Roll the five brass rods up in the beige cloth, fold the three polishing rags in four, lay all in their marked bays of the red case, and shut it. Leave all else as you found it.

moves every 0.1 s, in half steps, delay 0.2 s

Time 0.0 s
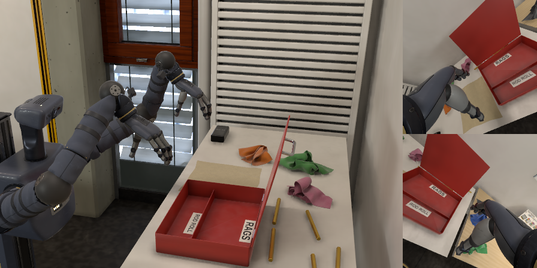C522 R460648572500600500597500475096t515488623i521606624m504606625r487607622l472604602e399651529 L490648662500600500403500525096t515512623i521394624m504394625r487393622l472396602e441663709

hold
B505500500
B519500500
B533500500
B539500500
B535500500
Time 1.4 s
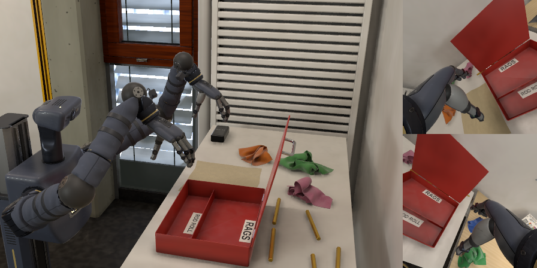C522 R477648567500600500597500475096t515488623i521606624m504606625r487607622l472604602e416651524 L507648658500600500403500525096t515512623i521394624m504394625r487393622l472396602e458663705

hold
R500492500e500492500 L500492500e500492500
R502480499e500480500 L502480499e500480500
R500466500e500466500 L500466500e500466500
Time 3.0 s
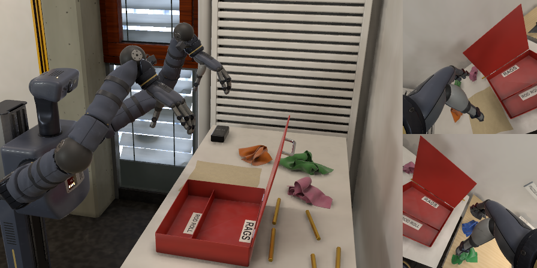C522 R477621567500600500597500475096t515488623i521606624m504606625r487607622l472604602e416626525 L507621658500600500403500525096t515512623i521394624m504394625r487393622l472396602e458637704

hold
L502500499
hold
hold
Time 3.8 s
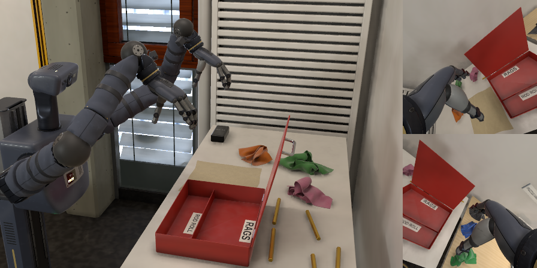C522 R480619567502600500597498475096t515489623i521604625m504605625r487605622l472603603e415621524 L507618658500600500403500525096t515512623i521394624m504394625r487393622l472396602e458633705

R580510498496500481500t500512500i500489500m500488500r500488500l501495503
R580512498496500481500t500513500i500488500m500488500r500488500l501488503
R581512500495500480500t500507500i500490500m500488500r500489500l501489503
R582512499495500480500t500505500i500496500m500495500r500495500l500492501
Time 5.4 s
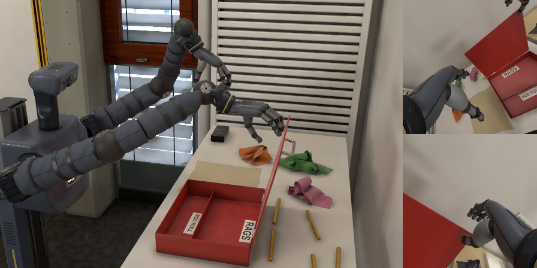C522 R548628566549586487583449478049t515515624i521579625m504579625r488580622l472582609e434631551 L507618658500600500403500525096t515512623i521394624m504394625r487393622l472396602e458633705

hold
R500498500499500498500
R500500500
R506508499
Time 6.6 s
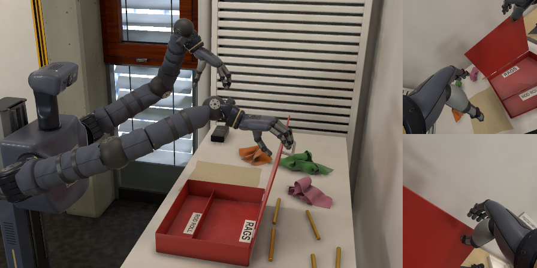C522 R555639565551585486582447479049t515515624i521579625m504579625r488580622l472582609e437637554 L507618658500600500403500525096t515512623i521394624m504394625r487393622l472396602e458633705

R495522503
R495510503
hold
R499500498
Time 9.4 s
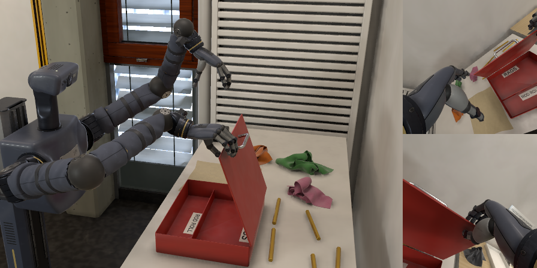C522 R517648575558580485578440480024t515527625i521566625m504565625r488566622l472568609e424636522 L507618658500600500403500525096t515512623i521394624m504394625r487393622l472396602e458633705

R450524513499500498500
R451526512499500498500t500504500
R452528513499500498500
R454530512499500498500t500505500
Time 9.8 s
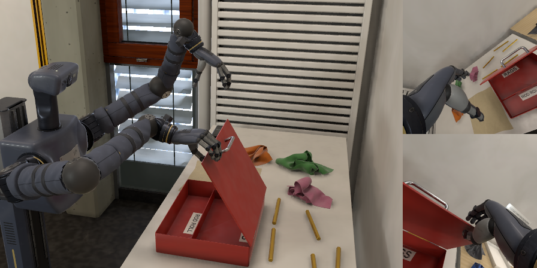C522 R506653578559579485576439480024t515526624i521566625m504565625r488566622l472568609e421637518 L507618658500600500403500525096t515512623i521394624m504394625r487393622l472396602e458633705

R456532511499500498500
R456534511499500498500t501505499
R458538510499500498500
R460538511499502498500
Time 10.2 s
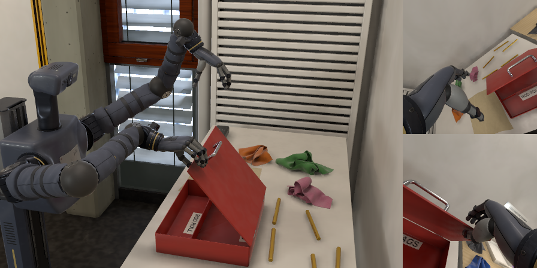C522 R495660580561578484575437480023t515527625i521566625m504565625r488566622l472568609e420638516 L507618658500600500403500525096t515512623i521394624m504394625r487393622l472396602e458633705

R462540510499502498500t500505498
R463542512498500497500e508502509
R463544512e502482512
R465544511499500498500e502470520
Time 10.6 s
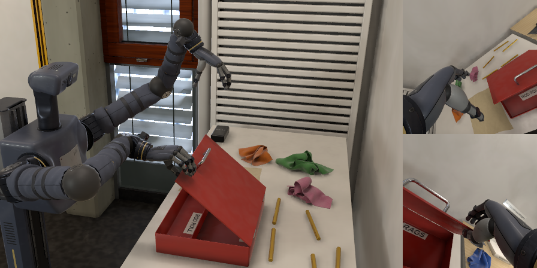C522 R486669582563576483574435480022t515528624i521566625m504565625r488566622l472568609e421641516 L507618658500600500403500525096t515512623i521394624m504394625r487393622l472396602e458633705

R468546509501500497500e503466526
R470548508499500498500e507466533
R470548508499500498500e511470540
R473550509499500498500e514474545
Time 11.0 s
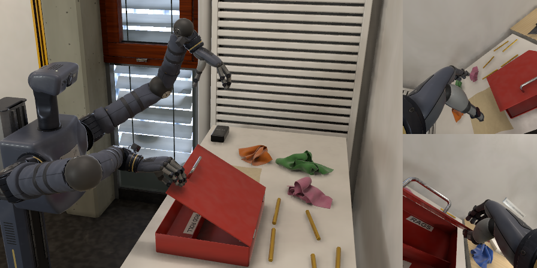C522 R479679585565574484572433481022t515529624i521566625m504565625r488566622l472568609e422636520 L507618658500600500403500525096t515512623i521394624m504394625r487393622l472396602e458633705

R478546506499500498500t501504500e515480547
R481542504499500498500e517492541
R483538503t501503500e519506533
R486536503500502500500
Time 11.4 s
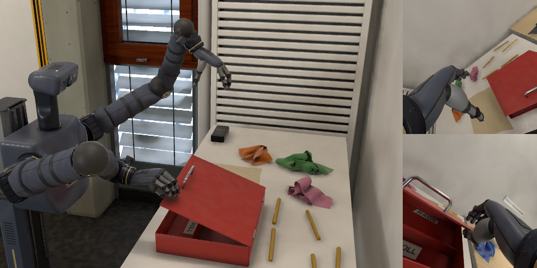C522 R474690586566573483571432482022t515529624i521566625m504565625r488566622l472568609e425631529 L507618658500600500403500525096t515512623i521394624m504394625r487393622l472396602e458633705

R490528503
R494518501500500500500
R496506500t500503499
R498502501
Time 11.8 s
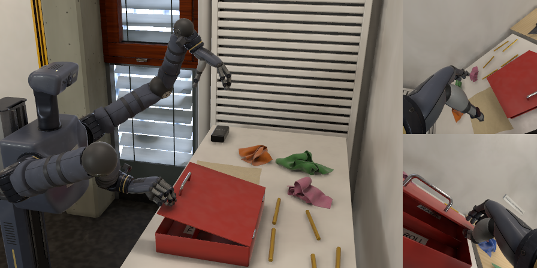C522 R471697587567572483570431481022t515529625i521566625m504565625r488566622l472568609e430633535 L507618658500600500403500525096t515512623i521394624m504394625r487393622l472396602e458633705

hold
Rt500503499
hold
R498506501
R498516501499500498500
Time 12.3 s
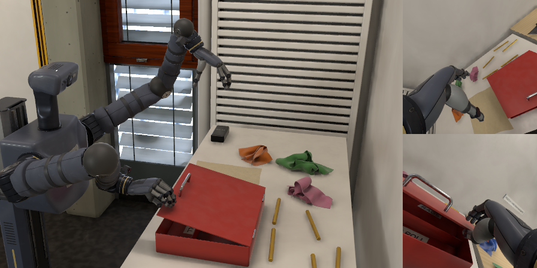C522 R471698587567572483570431481022t515528624i521566625m504565625r488566622l472568609e430634535 L507618658500600500403500525096t515512623i521394624m504394625r487393622l472396602e458633705

R498526501
R497530499499500498500
R497530499499500498500
R498526501t500504500
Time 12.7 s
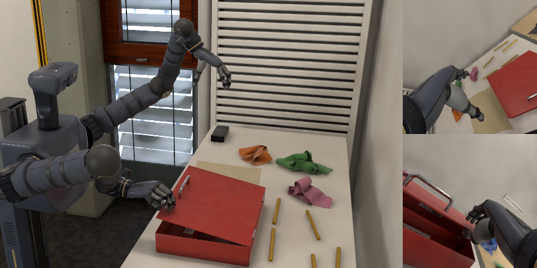C522 R471702587568572482569430482023t515528624i521566625m504565625r488566622l472568609e432637537 L507618658500600500403500525096t515512623i521394624m504394625r487393622l472396602e458633705

R497522499
R496518500
R494510501
R492504502t500505499
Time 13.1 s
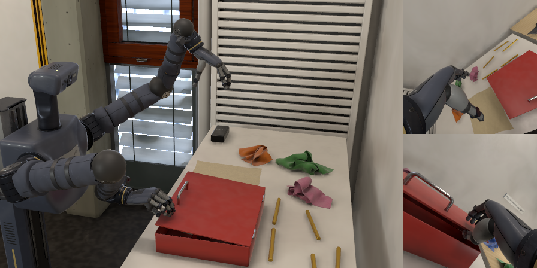C522 R470708587568571482569429482024t515527625i521566625m504565625r488566622l472568609e435642540 L507618658500600500403500525096t515512623i521394624m504394625r487393622l472396602e458633705

R488502502500500500500t500505499
R486502503
R486502503
R488504502e503498517
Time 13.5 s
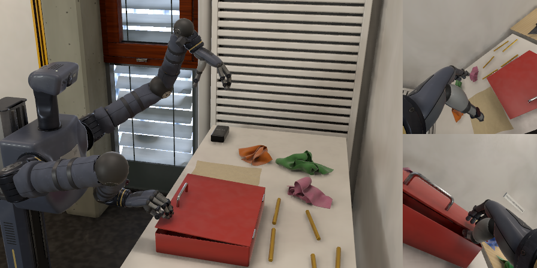C522 R469710587568571482568429482022t515528625i521566625m504565625r488566622l472568609e436644541 L507618658500600500403500525096t515512623i521394624m504394625r487393622l472396602e458633705

R488504502e502484529
R489502504e501478534
R489502504t499502499e501482530
Re499490519
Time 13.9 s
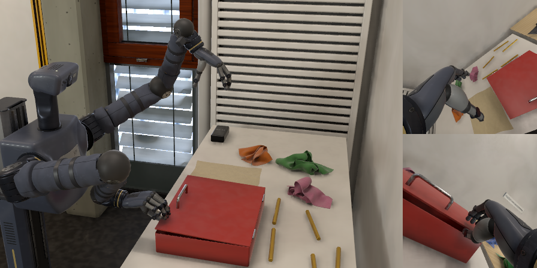C522 R466711588568571482568429482020t515530624i521566625m504565625r488566622l472568609e437643545 L507618658500600500403500525096t515512623i521394624m504394625r487393622l472396602e458633705

R497502499t500498500
Rt500496501
hold
hold
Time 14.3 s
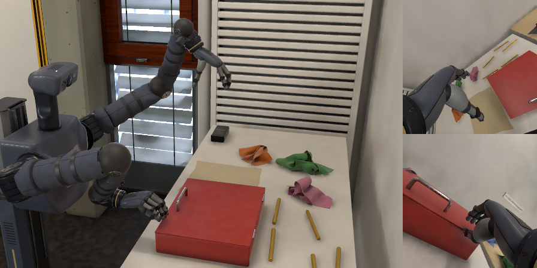C522 R464711588568571482568429482019t515532624i521566625m504565625r488566622l472568609e437640549 L507618658500600500403500525096t515512623i521394624m504394625r487393622l472396602e458633705

R498492501502500503500t500491500i500508500m500509500r500509500l500509500
R496484500502500508500t500491500i500509500
R496476500503500514500
R497470499505500520500i500503500
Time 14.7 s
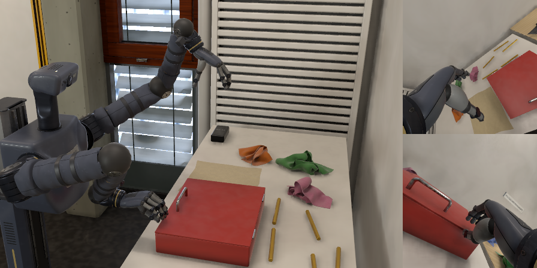C522 R464711589568572483569430482025t515527625i521567625m504567625r487567622l472569609e437640548 L507618658500600500403500525096t515512623i521394624m504394625r487393622l472396602e458633705

R505464497505500525500
R516458496506500527500
R528450496508500526500
R537448493509500527500
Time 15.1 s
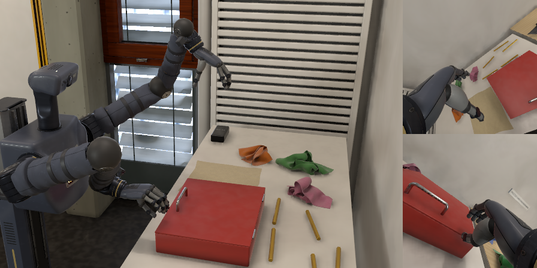C522 R464705589557581485578441480039t514520624i521574625m504574625r487575622l472576609e430631540 L507618658500600500403500525096t515512623i521394624m504394625r487393622l472396602e458633705

R545450490507500528500
R551454489509500527500
R557462491509500527500
R559472490508500526500
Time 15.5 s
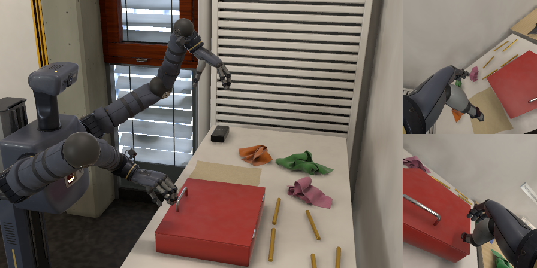C522 R471694587538592489589460477040t514520624i521574625m504574625r487575622l472576609e419623527 L507618658500600500403500525096t515512623i521394624m504394625r487393622l472396602e458633705

R559486490505498520500
R560496491503498514500
R563498494503500510500
R569500495502500508500
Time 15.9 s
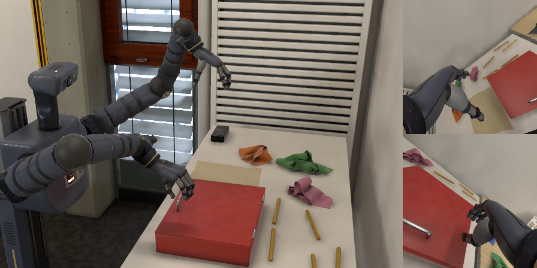C522 R483688585520598495595480475040t514520624i521574625m504574625r487575622l472576609e417623523 L507618658500600500403500525096t515512623i521394624m504394625r487393622l472396602e458633705

R574502497502500508500
R580502498503500510500
R587500499503500510500
R591502498502500508500
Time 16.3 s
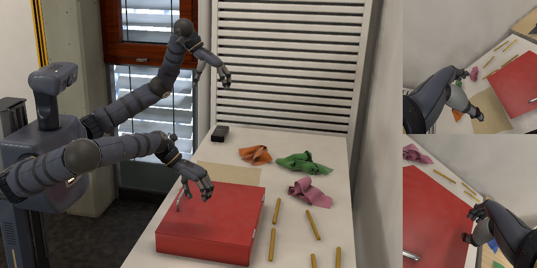C522 R498688584512599497596488475040t514520624i521574625m504574625r487575622l472576609e422628526 L507618658500600500403500525096t515512623i521394624m504394625r487393622l472396602e458633705

R594504499502500508500
R593504502502502508500
R580504503501502506500
R558502501
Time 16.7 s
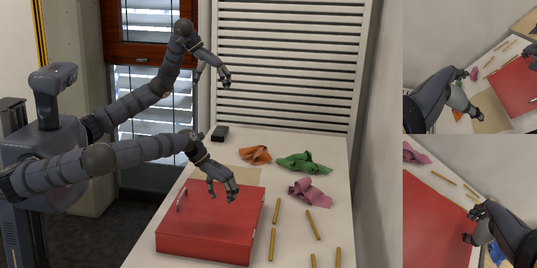C522 R518689584504600499597496475040t514520624i521574625m504574625r487575622l472576609e431635536 L507618658500600500403500525096t515512623i521394624m504394625r487393622l472396602e458633705

R530500499500500500500
hold
hold
hold
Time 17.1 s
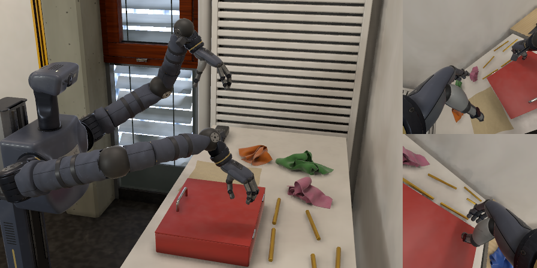C522 R531690584500600500597500475040t514520624i521574625m504574625r487575622l472576609e437642548 L507618658500600500403500525096t515512623i521394624m504394625r487393622l472396602e458633705

hold
R501500497
L498500501 B500500502
R498500497 L498500504 B500500504
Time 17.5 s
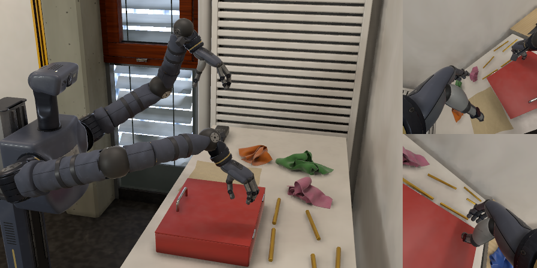C522 R531690584500600500597500474040t514520624i521574625m504574625r487575622l472576609e437642548 L507618658500600500403500525096t515512623i521394624m504394625r487393622l472396602e458633705

R498500497 L498500508500498500500 B500500505
R499498494500502500500 L498500508 B500500506
R499498489 L499500505 B500500508
R497500486500502500500 L499498505 B500500510
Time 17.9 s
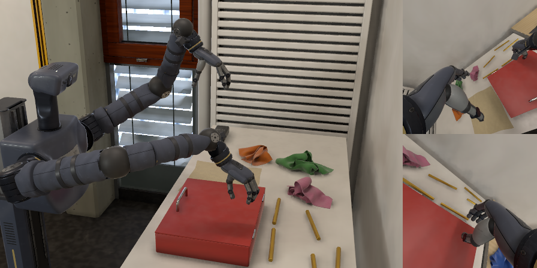C522 R531690585500600500597500475040t514520624i521574625m504574625r487575622l472576609e438642548 L506618660500600500403500524096t515512623i521394624m504394625r487393622l472396602e457633706

R495500482500502500500 L497498506500498500500 B500500510
R494500478500504500500 L497500506 B500500511
R495498475500504500500 L498500504 B500500513
R494500473500504500500 L499500505e493496508 B500500514
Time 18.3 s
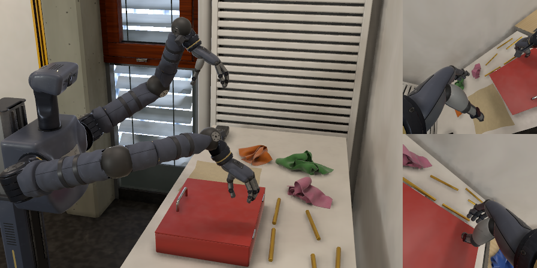C522 R531690586500600500597500476040t514520624i521574625m504574625r487575622l472576609e439641548 L505618665500600500402500521096t515512623i521394624m504394625r487393622l472396602e455634710

R493500472500506500500 L499500505500498500500 B500500515
R490498467500506500500 L499500505 B500500516
R491498464500506500500e491488475 L498498504 B500500517
R492500461500506500500 L498498504 B500500517
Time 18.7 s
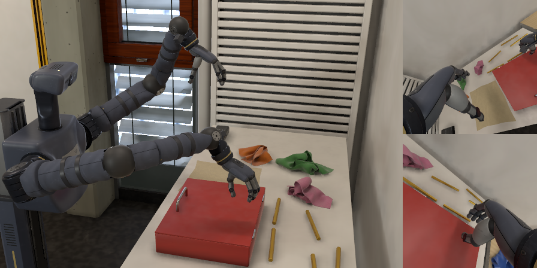C522 R532690588500600500597500477040t514520624i521574625m504574625r487575622l472576609e441640546 L503618673500600500401500516096t515512623i521394624m504394625r487393622l472396602e450633715

R492500461500506500500 L498500504 B500500518
R491500457500508500500 L499500505500498500500 B500500520
R491500457500508500500 L499500505 B500500521
R489500456500506500500 L498500504 B500500521
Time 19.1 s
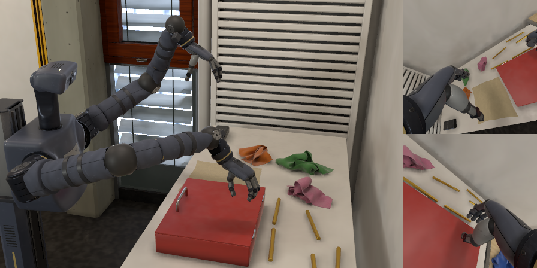C522 R532690589501600500597500477040t514520624i521574625m504574625r487575622l472576609e443638545 L500618681500600500400500510096t515512623i521394624m504394625r487393622l472396602e445633720

R488500451498508501500 L498500504 B500500522
R489500449498508501500 B500500523
R489498449500508500500 L498500504 B500500523
R488498447500510500500 B500500523
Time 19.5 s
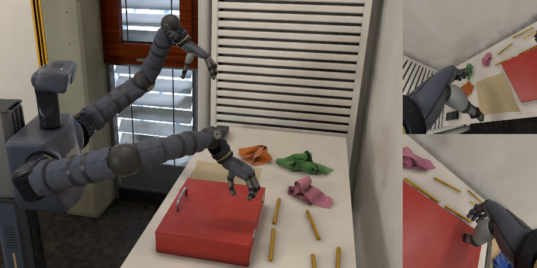C522 R532690590501600500598499478040t514520624i521574625m504574625r487575622l472576609e445637543 L495618691500600500400500502096t515512623i521394624m504394625r487393622l472396602e438633726

R486500443500510500500 B500500523
R488502442501508502500 L498498501500498500500 B500500524
R488500442501508502500 B500500524
R489498444500510500500 B500500525
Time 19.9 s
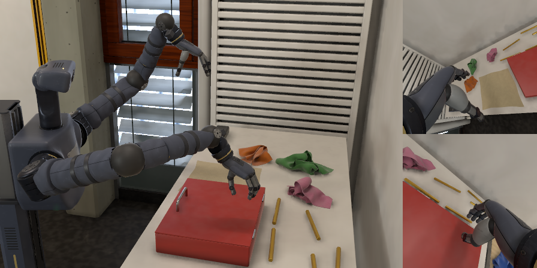C522 R532690591501600500598499478040t514520624i521574625m504574625r487575622l472576609e448637540 L490618702500600500400500495096t515512623i521394624m504394625r487393622l472396602e430634732

R489498444500510500500 L498500501 B500500524
R488500442500510500500e479492464 B500500524
R487500441498510501500 B500500524
R487500441498510501500 Le495496503 B500500525
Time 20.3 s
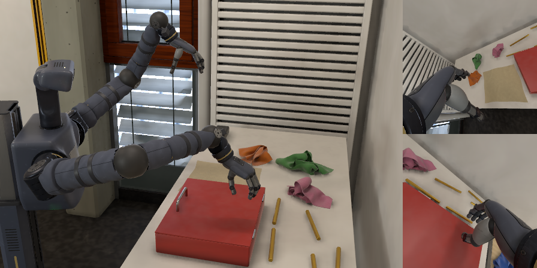C522 R532689591500600500598500479040t514520624i521574625m504574625r487575622l472576609e450637538 L483618711500600500401500487096t515512623i521394624m504394625r487393622l472396602e422633737

R488500442500510500500 B500500524
R488498442500508500500 L500500500 B500500523
R488500442500508500500 L501500497 B500500523
R488502442500510500500 L502500496 B500500523
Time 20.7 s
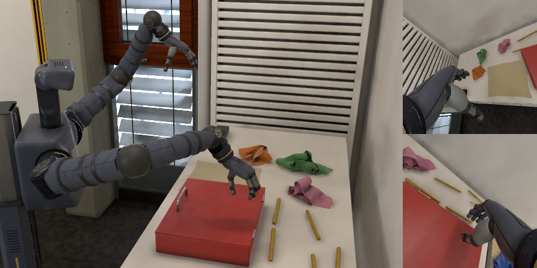C522 R532690591500600500598500478040t514520624i521574625m504574625r487575622l472576609e452635537 L476618721500600500402500479096t515512623i521394624m504394625r487393622l472396602e412633742

R487500445500510500500 B500500522
R488498447500510500500 L502500499500502500500 B500500521
R488500447498508501500 L501500497 B500500521
R489500449498508501500 L502500496 B500500520
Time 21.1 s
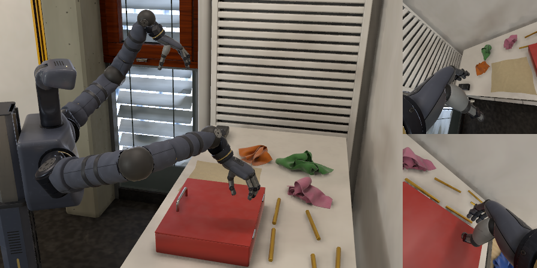C522 R532690591501600500598499478040t514520624i521574625m504574625r487575622l472576609e454636534 L470618728500600500404500473096t515512623i521394624m504394625r487393622l472396602e404633746

R490500450500508500500 B500500519
R491500452500508500500 L502500496 B500500518
R489500453501508502500 L502498496 B500500517
R491500457501508502500 L502498496 B500500516
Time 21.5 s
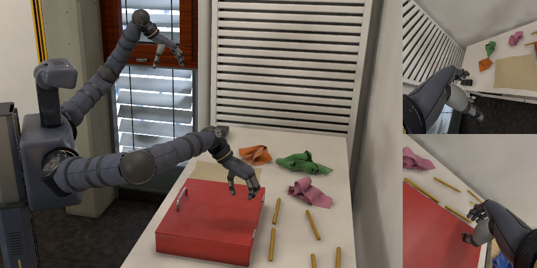C522 R532690590501600500598499478040t514520624i521574625m504574625r487575622l472576609e455638532 L464618735500600500405500468096t515512623i521394624m504394625r487393622l472396602e397633748

R491500459500506500500 L503500498500502500500 B500500515
R492500461500506500500 L503500498 B500500514
R493500463500506500500 L502500496 B500500513
R493500467498506501500e485500481 L502500496 B500500512
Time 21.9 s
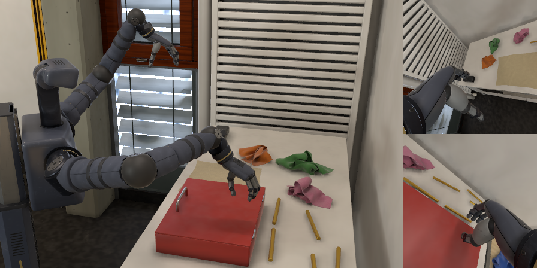C522 R532690589500600500597500478040t514520624i521574625m504574625r487575622l472576609e456640531 L459618739500600500407500463096t515512623i521394624m504394625r487393622l472396602e391633749

R492500470498506501500e486500483 L502500496 B500500511
R493498472500504500500e487504482 L505500497500502500500 B500500509
R494500473500504500500 L505500497e510504497 B500500508
R496500477500504500500 L506500494 B500500506
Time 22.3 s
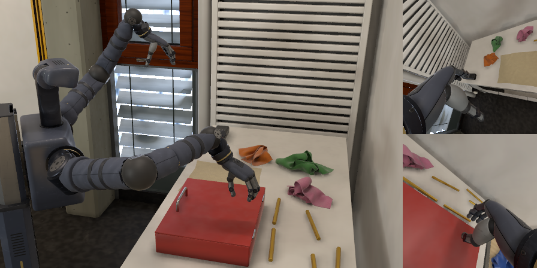C522 R531690588500600500597500477040t514520624i521574625m504574625r487575622l472576609e457641530 L455618742500600500408500460096t515512623i521394624m504394625r487393622l472396602e387633750

R496500481500504500500 L506500494 B500500505
R496500484 L504500495500502500500 B500500504
R498500488500502500500 L502500496
R499500489 L503500498 B500500501
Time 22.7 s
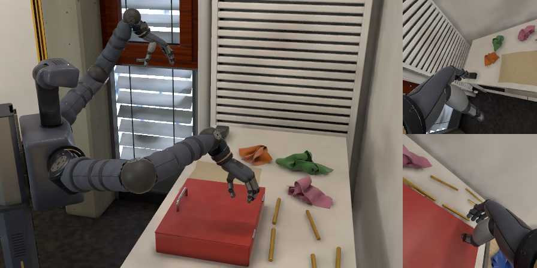C522 R531690586500600500597500476040t514520624i521574625m504574625r487575622l472576609e456642528 L454618743500600500409500459096t515512623i521394624m504394625r487393622l472396602e387633750

R495500487500502500500 L505500497 B501500501
R492500486 B502500502
R490500487500502500500 L500500500 B504500504
R488498486 L496500505 B506500506
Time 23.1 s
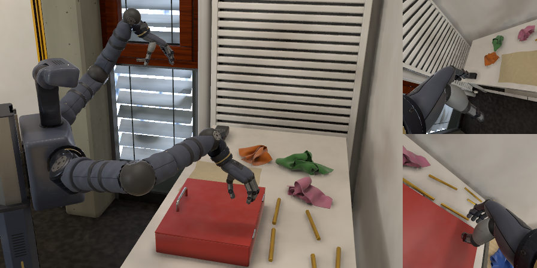C522 R531690585500600500597500475040t514520624i521574625m504574625r487575622l472576609e456643527 L454618743500600500408500460096t515512623i521394624m504394625r487393622l472396602e387633750

R485498486 L492500507 B507500508
R482500480500502500500 L492500507500498500500 B509500510
R476500474500504500500 L491498505 B510500512
R473500469500504500500 L494500506 B512500513
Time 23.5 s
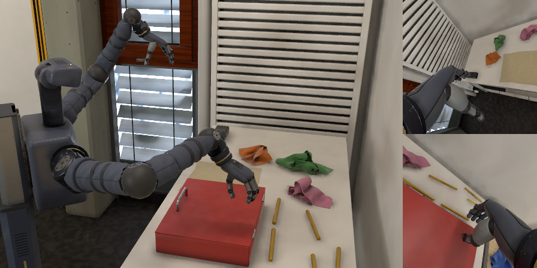C522 R531689585500600500597500476040t514520624i521574625m504574625r487575622l472576609e457645526 L454618746500600500409500458096t515512623i521394624m504394625r487393622l472396602e386633752

R472500463498504501500 L494500506500498500500 B513500514
R469500458498506501500 L496500505 B514500515
R466500457500506500500 L497500502 B514500517
R464500454500506500500 L494500501 B515500517
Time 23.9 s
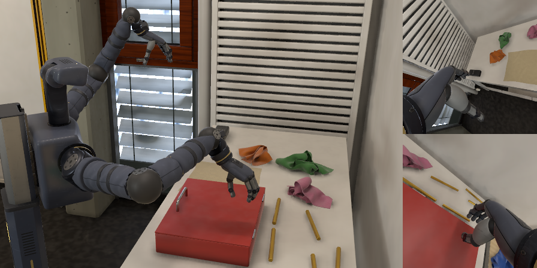C522 R531690587501600500597499476040t514520624i521574625m504574625r487575622l472576609e461649526 L452618753500600500412500453096t515512623i521394624m504394625r487393622l472396602e385633755

R464500449501506502500 B516500517
R463502447499506503500 L499500503 B516500518
R463502447498506501500 L499500503500498500500 B516500519
R463500447500506500500 B516500518
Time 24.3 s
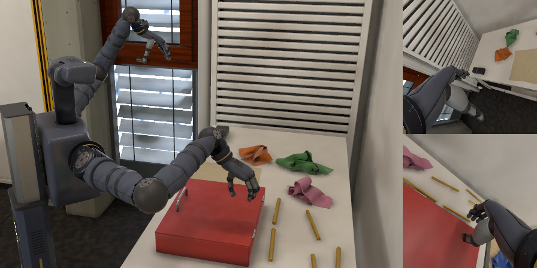C522 R532689588501600500597499477040t514520624i521574625m504574625r487575622l472576609e465657526 L450618761500600500414500449096t515512623i521394624m504394625r487393622l472396602e383634760

R462500446500506500500 B516500517
R462498446498506501500 L502500499 B515500517
R466500448498508501500e467548482 L503500498 B514500516
R468500452501508502500e469548486 L503500498500502500500 B513500515
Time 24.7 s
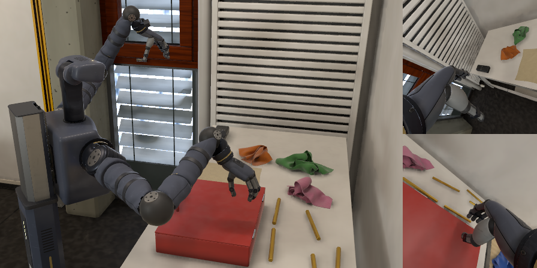C522 R532690588501600500597499478040t514520624i521574625m504574625r487575622l472576609e468668528 L449618769500600500418500443096t515512623i521394624m504394625r487393622l472396602e382634764

R470500455501506502500e470544487 L502500496 B513500513
R471500457498506501500e474542492 L503500498 B511500512
R475500461 L505500497 B510500511
R478500466500504500500 L505498497500502500500 B508500509
